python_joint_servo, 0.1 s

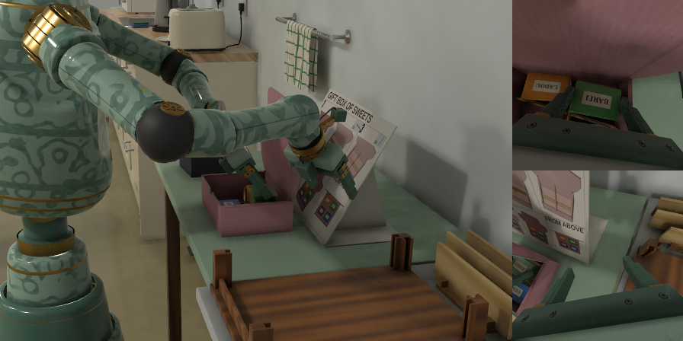R joints 55 58 -58 97 -127 60 -15, 569 -285 943, 50 33 -80, 55 -84 0, 88. L joints 71 7 -100 91 55 -91 -62, 492 -46 868, 58 -8 -81, -11 -99 2, 83. Torso joints 359. Base. Camera 63 -1588 1412, 25 92 -30, 97 -25 1
right.servo_j([0.962, 1.005, -1.016, 1.696, -2.221, 1.048, -0.270])
right.gripper.move(0.088)
left.servo_j([1.247, 0.118, -1.741, 1.595, 0.957, -1.585, -1.077])
left.gripper.move(0.083)
torso.move(0.359)
base.move(0.000, 0.000, 0.000)

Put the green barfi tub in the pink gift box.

left.servo_j([1.224, 0.115, -1.758, 1.566, 0.916, -1.547, -1.084])
left.gripper.move(0.073)
